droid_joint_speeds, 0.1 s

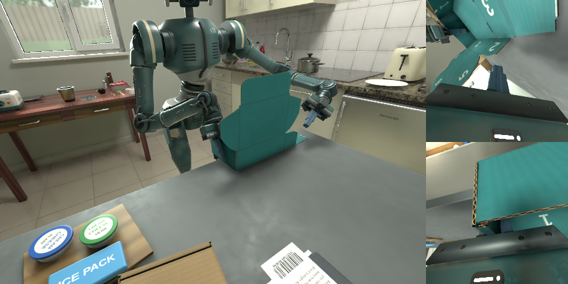R joints 13 15 -36 114 1 -91 38, 453 -109 830, 52 1 -85, 0 100 1, 13. L joints 36 47 -37 74 116 -66 -43, 533 228 893, 22 -85 -48, 71 47 -53, 0. Torso joints 413. Base. Camera 948 -443 1203, -76 44 -47, 52 85 -4

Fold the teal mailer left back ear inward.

[0.00, 0.00, 0.00, 0.00, 0.00, 0.00, 0.00, 0.88, 0.04, 0.09, -0.17, 0.21, -0.21, 0.23, 0.89, 1.00, 0.000, 0.000, 0.000, 0.00]
